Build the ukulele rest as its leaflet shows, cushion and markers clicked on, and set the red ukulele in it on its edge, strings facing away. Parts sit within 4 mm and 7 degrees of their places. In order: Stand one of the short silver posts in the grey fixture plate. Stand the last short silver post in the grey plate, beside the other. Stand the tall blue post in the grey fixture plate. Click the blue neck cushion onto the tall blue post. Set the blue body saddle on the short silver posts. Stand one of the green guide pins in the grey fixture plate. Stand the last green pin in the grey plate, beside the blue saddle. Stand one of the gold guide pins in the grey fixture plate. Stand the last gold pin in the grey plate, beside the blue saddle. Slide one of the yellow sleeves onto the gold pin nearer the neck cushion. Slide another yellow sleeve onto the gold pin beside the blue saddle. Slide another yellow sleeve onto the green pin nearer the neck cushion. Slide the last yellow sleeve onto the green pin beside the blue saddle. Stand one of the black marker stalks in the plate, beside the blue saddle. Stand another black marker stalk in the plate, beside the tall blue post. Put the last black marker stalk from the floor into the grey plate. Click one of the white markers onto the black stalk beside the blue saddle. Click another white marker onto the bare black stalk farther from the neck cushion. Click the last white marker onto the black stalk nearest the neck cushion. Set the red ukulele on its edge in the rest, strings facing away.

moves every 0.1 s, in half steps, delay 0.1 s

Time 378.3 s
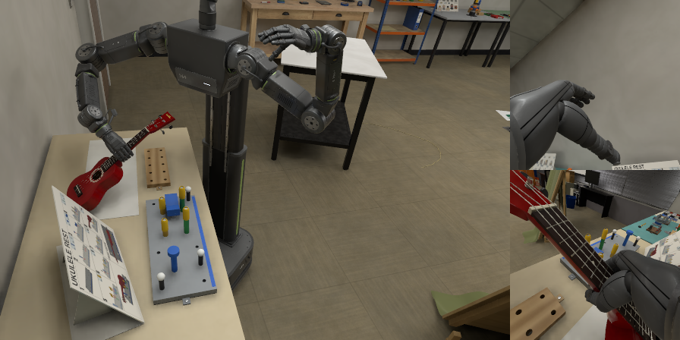C536 R395706551540587529561499421001t513532602i517549603m503542604r490547601l477559592e344638620 L516574498417553482536575556081t513510603i518411604m503410605r489410602l476412586e569640535

R540456474529522490500t500524489r500495498e498484461
R538456475529520490500
R538458477531520490500
R537460479532518493500
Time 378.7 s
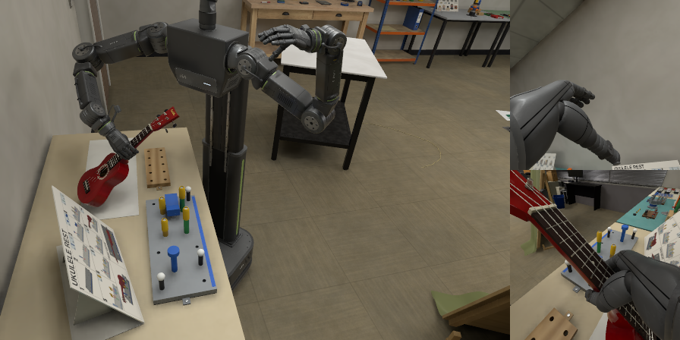C536 R402698546549578539551511414001t513532602i517549603m503542604r490547601l477559592e344635614 L516574498417553482536575556081t513510603i518411604m503410605r489410602l476412586e569640535

R537462481532518493500
R534464483532516493500
R532466484534516493500
R532468486534516495500
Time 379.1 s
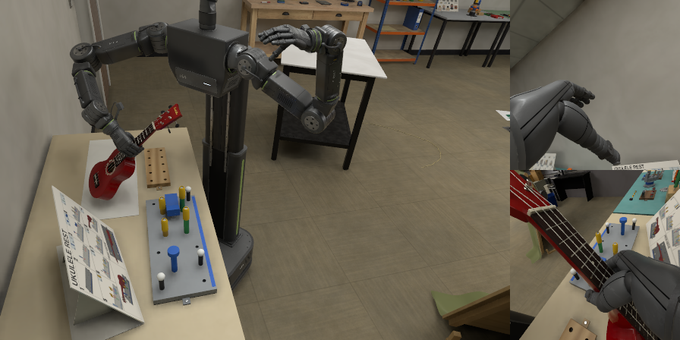C536 R409692543558566548542526413001t513532602i517549603m503542604r489547601l477559592e344634607 L516574498417553482536575556081t513510603i518411604m503410605r489410602l476412586e569640535

R531472488534516495500
R529474488534516495500
R529478490536514495500i500492498l501497499
R529478490535514497500
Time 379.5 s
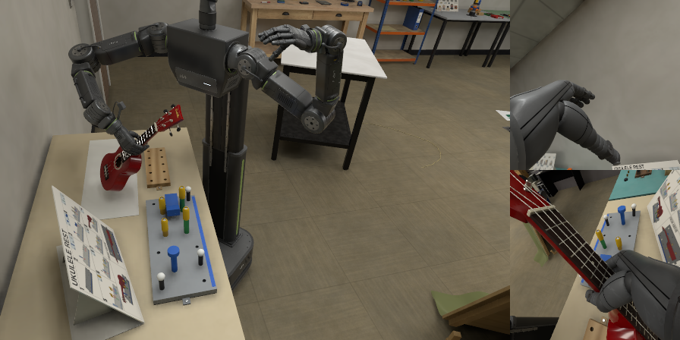C536 R415687540565553555535543417001t512532602i517549603m503542604r489547601l477559592e346632601 L516574498417553482536575556081t513510603i518411604m503410605r489410602l476412586e569640535

R528482492535514497500e510486461
R526484491535516497500
R524488493535516497500
R524490493535514499500
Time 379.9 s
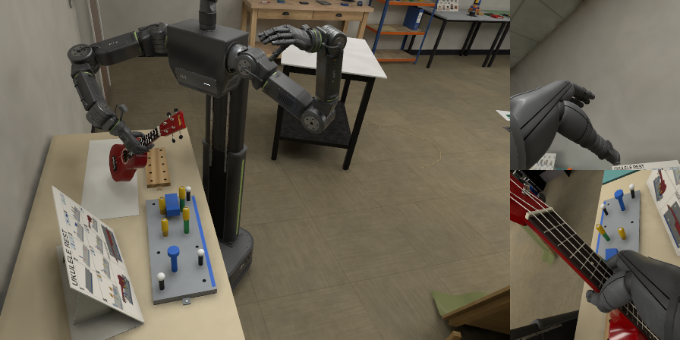C536 R420683539571538559529560426001t512532602i517550603m503542604r489547601l477559591e348630594 L516574498417553482536575556081t513510603i518411604m503410605r489410602l476412586e569640535

R524492493535514499500
R524494493535514499500t502523490m501496498l500497500
R524496495535516499500
R524500495535516499500
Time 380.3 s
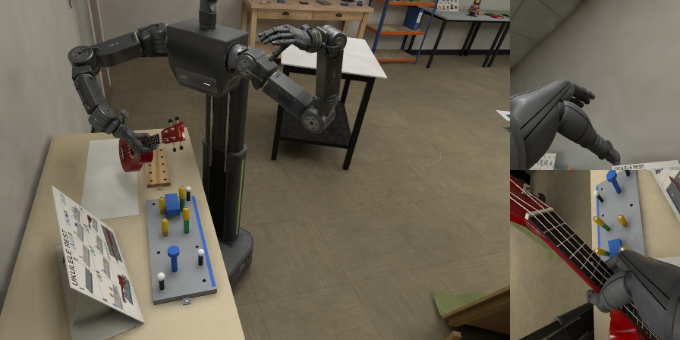C536 R425682537577524560524575439001t512532602i517550603m504542604r489547601l477559591e350630589 L516574498417553482536575556081t513510603i518411604m503410605r489410602l476412586e569640535

R522502494535516501500
R522504494535516501500
R522506494535516501500
R522508494535516499500
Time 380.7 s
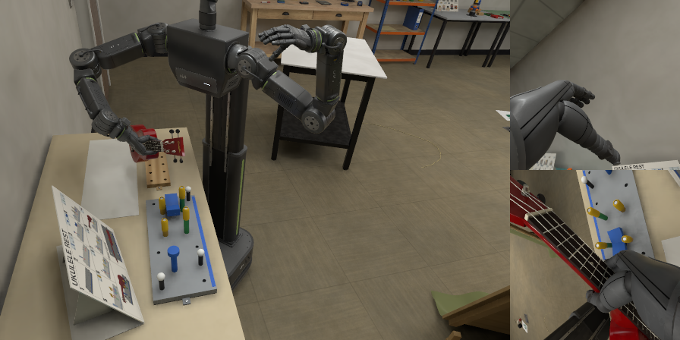C536 R429682535582512556519587454001t511532602i517550603m504542603r489547601l477559591e353631585 L516574498417553482536575556081t513510603i518411604m503410605r489410602l476412586e569640535

R519512496535518499500
R519514496535518499500t503523490l500496500e517508479
R519516496535518501500e520510476
R520518494535516501500e521512476
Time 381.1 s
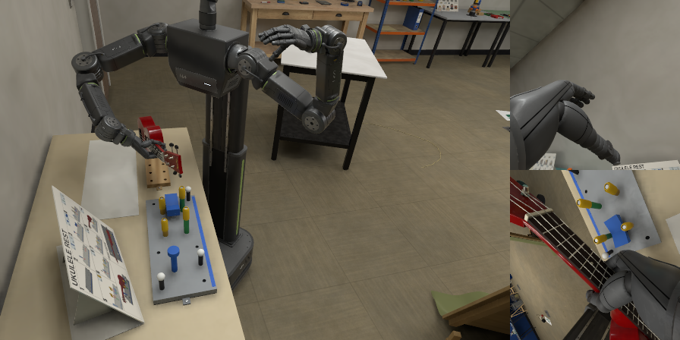C536 R433684533588500548516595472001t512532602i517550603m504542603r489547601l477558591e356633581 L516574498417553482536575556081t513510603i518411604m503410605r489410602l476412586e569640535

R520522494535518501500e521516480
R520524494533518501500e520518482
R517526496529516500500e519518486
R513524497525514499500e519520486
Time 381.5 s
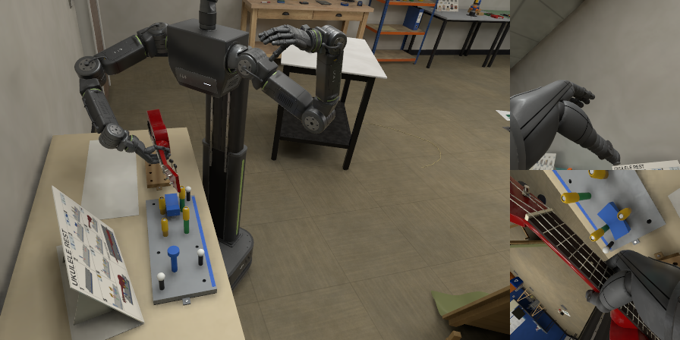C536 R437688531592491537514599491001t512532602i517550603m504542603r490546601l477558591e359636578 L516574498417553482536575556081t513510603i518411604m503410605r489410602l476412586e569640535

R510522500518510500500e514514491
R506522501514508501500t504522490m499497499
hold
hold
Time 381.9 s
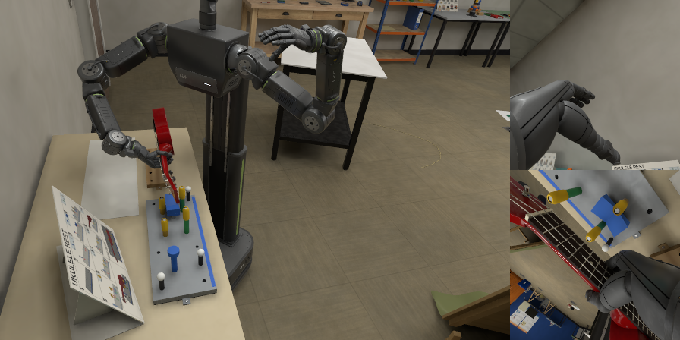C536 R439693530594487530514599501001t513532602i517550603m504542604r490546601l477558591e362639577 L516574498417553482536575556081t513510603i518411604m503410605r489410602l476412586e569640535

hold
R501498504
Rt502522491l501496499
hold
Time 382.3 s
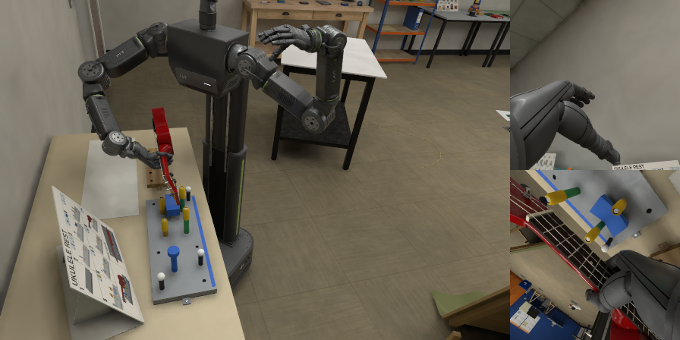C536 R439693530594487530514599502001t513532602i517550603m503542604r490546600l477557591e362639577 L516574498417553482536575556081t513510603i518411604m503410605r489410602l476412586e569640535

R500498502 B505504500
B512512501
R500498498502500500500 B521521501
R504500493 B529529501
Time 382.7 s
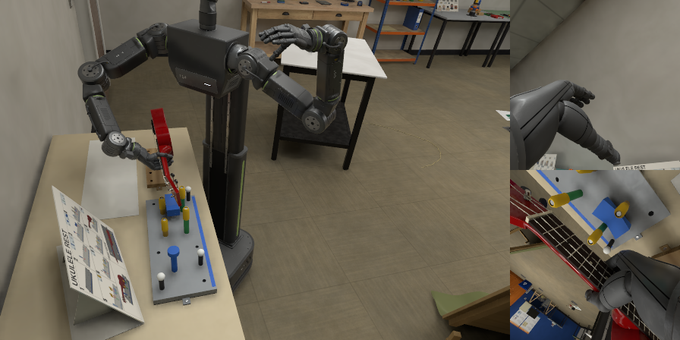C536 R439693527594487530514599501001t513532602i517550603m503542604r490545600l477556591e363639573 L516573496417553482536575556081t513510603i518411604m503410605r489410602l476412586e570640532

B536536502
B541541502
B544544502
B546546502
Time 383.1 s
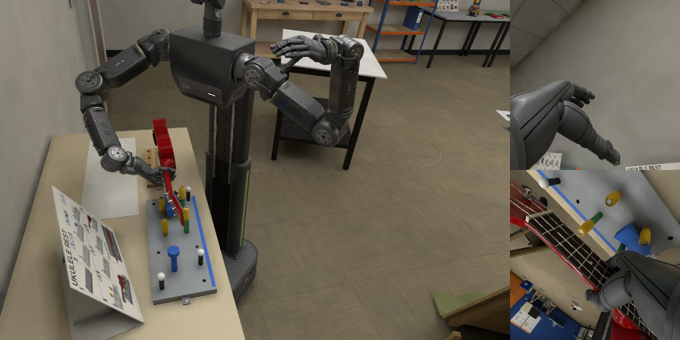C536 R446693504594486530514599502001t513532602i517550603m503542604r490545600l477556591e369639553 L524574472417553482536575556081t513510603i518411604m503410605r489410602l476412586e576640513

R499498506500500500500 B546546502
B544543502
B540539502
B534535502
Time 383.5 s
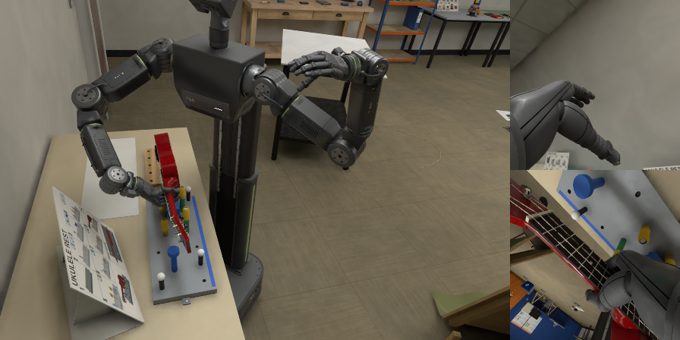C536 R455693477594486531514599502001t513532602i517550603m503542604r490545600l477556591e376640526 L532574445417553481535575557081t513510603i518411604m503410605r489410602l476412586e584640487

B528528501
B520520501
B511511501
hold
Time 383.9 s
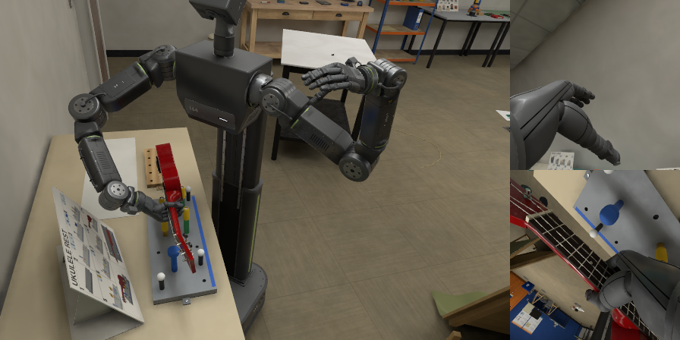C536 R459693462594486532514599502001t513532602i517550603m503542604r490545600l477556591e381639509 L537574430418553481535575557081t513510603i518411604m503410605r489410602l476412586e590640470

hold
hold
hold
hold
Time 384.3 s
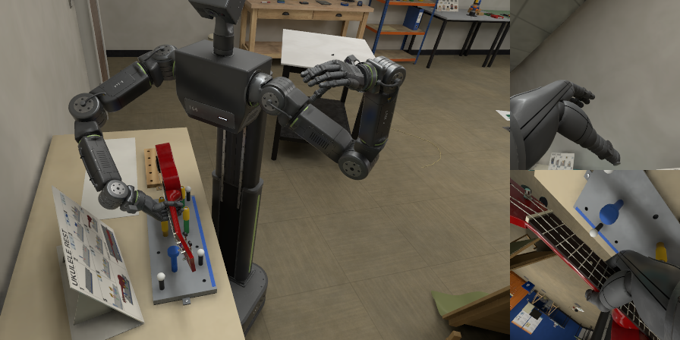C536 R459693463594486532514599502001t513532602i517550603m503542604r490545600l477556591e382639508 L536573433418553481535575556081t513510603i518411604m503410605r489410602l476412586e590640469

hold
hold
hold
R498496508
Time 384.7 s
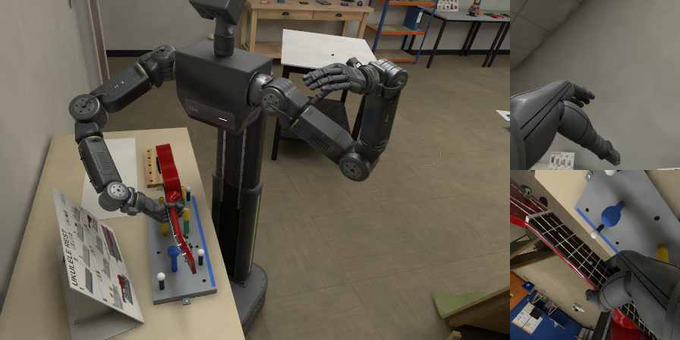C536 R459693462594486531514599502001t513532602i517550603m503542604r490545600l477556591e382640507 L537574431418553481535575557081t513510603i518411604m503410605r489410602l476412586e590640469

hold
hold
hold
hold
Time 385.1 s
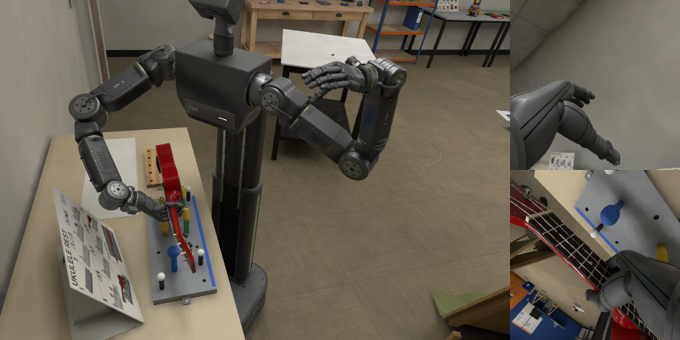C536 R459693462594486531514599502001t513532602i517550603m503542604r490545600l477556591e382640507 L537574431418553481535575556081t513510603i518411604m503410605r489410602l476412586e590640469

R499498504500500502500
R499498504497502503500
Ri501491498l500498500
R498500502497504505500
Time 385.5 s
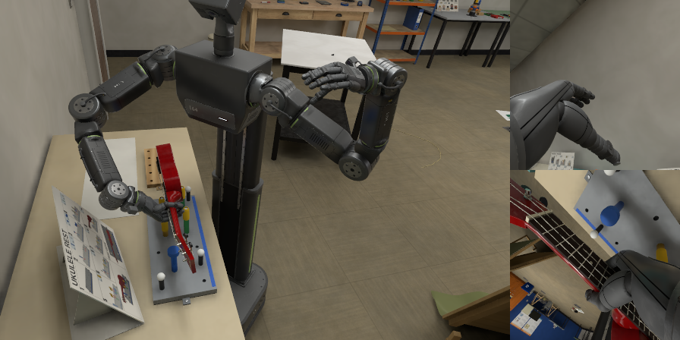C536 R459693462594487531513599501001t513532602i517550603m503542604r490545600l477556591e382639507 L537574431418553481535575557081t513510603i518411604m503410605r489410602l476412586e590640469

R498500500497504505500
R498500500497504505500
R498500502497502505500
R499500504497502505500
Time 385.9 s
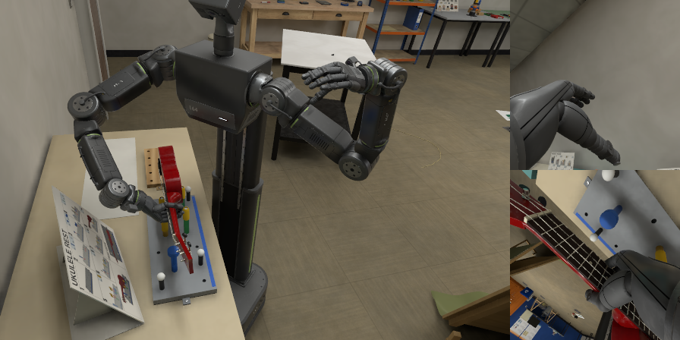C536 R459694462595491529510599499001t513532602i519551604m503542604r490545600l477557591e381639508 L537574431418553481535575557081t513510603i518411604m503410605r489410602l476412586e590640469

R500500502495504505500
R500500502495504505500
hold
R498500502497502503500
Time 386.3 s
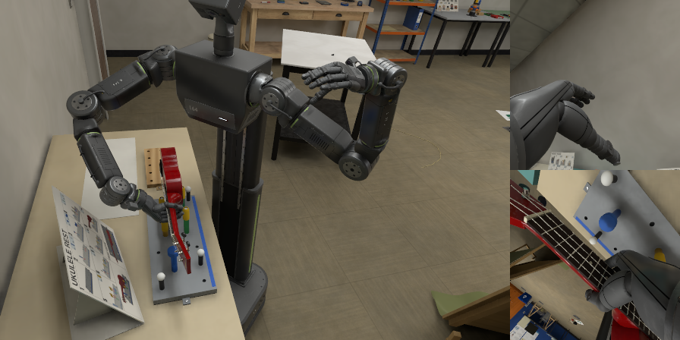C536 R459694462596494528507600495001t513532602i519551604m503542604r490545600l477557591e380638508 L537574431418553481535575557081t513510603i518411604m503410605r489410602l476412586e590640469

R498502502
R500506502
R499510504
R499512504
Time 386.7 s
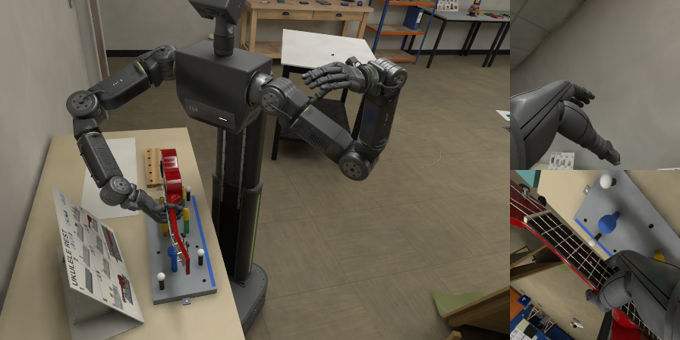C536 R459695461596495527507600494001t513532602i519551604m503542604r490545600l477557591e380638509 L537574431418553481535575557081t513510603i518411604m503410605r489410602l476412586e590640469

R499512504
R499512504
R500512502
R500512502
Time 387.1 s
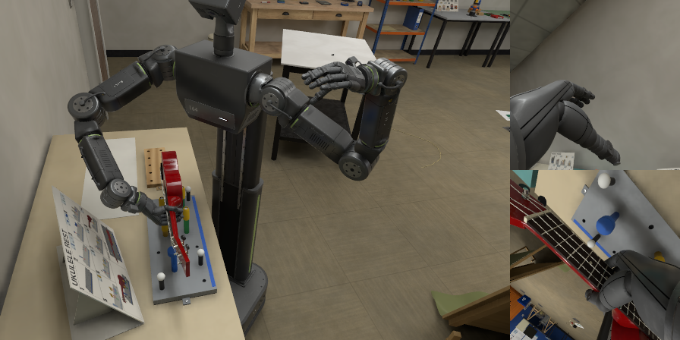C536 R459698461596495527507600494001t513532602i519551604m503542604r490545600l477557591e381639509 L537574431418553481535575557081t513510603i518411604m503410605r489410602l476412586e590640469

R501512504
R501510504
R499510504
R498510502
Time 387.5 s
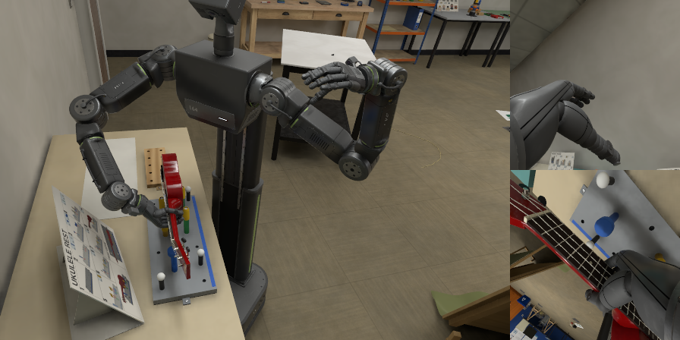C536 R459700461596495527507600494001t513532602i519551604m503542604r490545600l477557591e382641508 L537574431418553481535575557081t513510603i518411604m503410605r489410602l476412586e590640469

R499512504
R499512504
R499512504
R499510504502502502500
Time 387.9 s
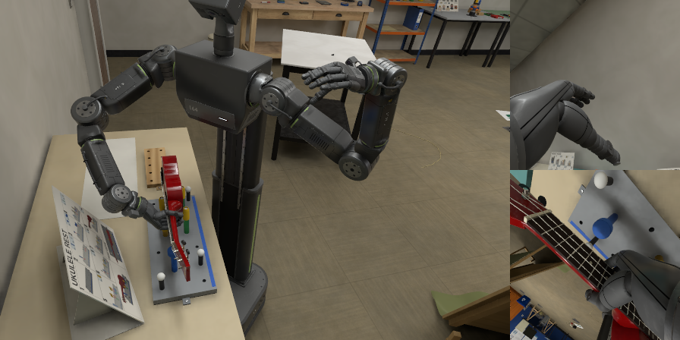C536 R459703461596495527507600494001t513532602i519551604m503542604r490545600l477557591e382642508 L537574431418553481535575557081t513510603i518411604m503410605r489410602l476412586e590640469

R500510502
R501510504
R500510502
R499510504500500500500
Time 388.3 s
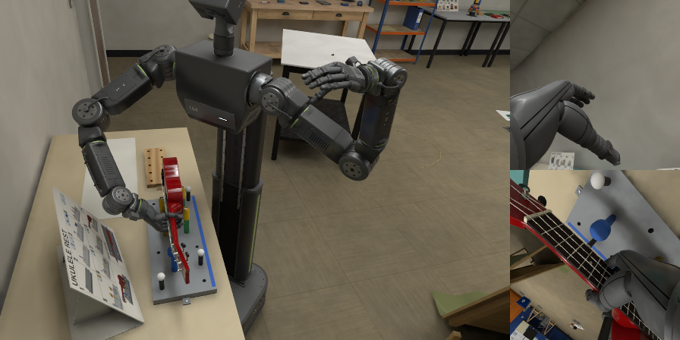C536 R459705461596496526506600495001t513532602i519551604m503542604r490545600l477557591e383644508 L537574431418553481535575557081t513510603i518411604m503410605r489410602l476412586e590640469

R500506502t504522490
hold
hold
R499498504
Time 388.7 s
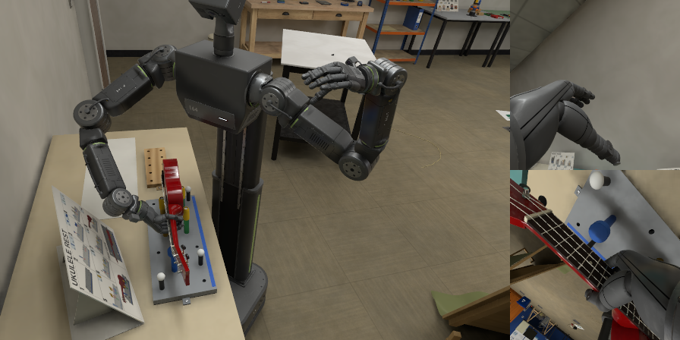C536 R459706461596495526506600495001t514533602i519551604m503542603r490545600l477557591e384645508 L537574431418553481535575557081t513510603i518411604m503410605r489410602l476412586e590640469

hold
hold
hold
R499498504
Rt502521491i498490497l501497500
R499498506
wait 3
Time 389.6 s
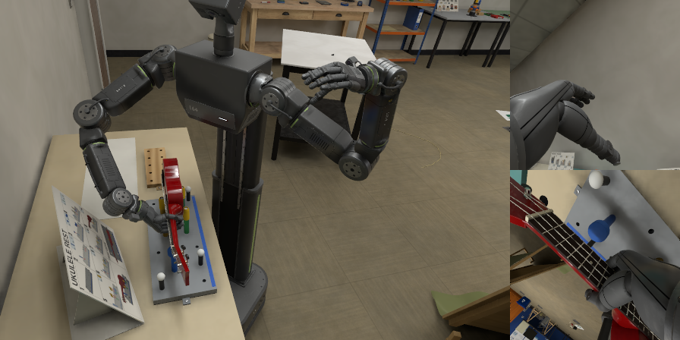C536 R459706462596496526506600495001t513533602i517551604m503542603r490545600l477556591e384645509 L537574431418553481535575557081t513510603i518411604m503410605r489410602l476412586e590640469

hold
R500500502
R502504502500500498500
R502508502
R502510502
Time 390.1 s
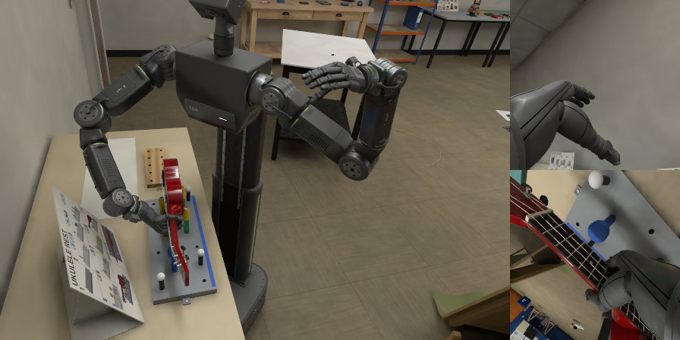C536 R459707462596495526507600495001t513533602i517551604m503542603r490545600l477556591e384645509 L537574431418553481535575557081t513510603i518411604m503410605r489410602l476412586e590640469

R500510502
R499512504
R499512504
R499512504e508504493
